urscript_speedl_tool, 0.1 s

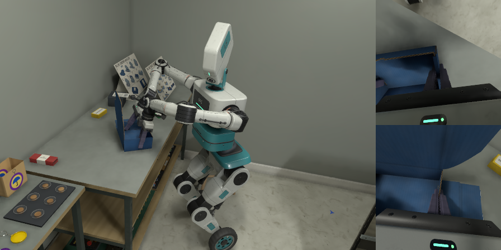R -304 841 1515, -52 84 -18, -33 0 94, 2. L -189 833 1315, -20 98 -8, 37 0 -93, 10. Base. Camera 1663, 4 46 89, 100 -9 0

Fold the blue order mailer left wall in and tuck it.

speedl(in_tool([0.000, 0.000, 0.000, 0.00, 0.00, 0.00]), a=5) # right
rq_move(255) # right
speedl(in_tool([0.009, -0.001, 0.014, 0.00, 0.00, 0.00]), a=5) # left
rq_move(255) # left
set_base([0.000, 0.000, 0.00])
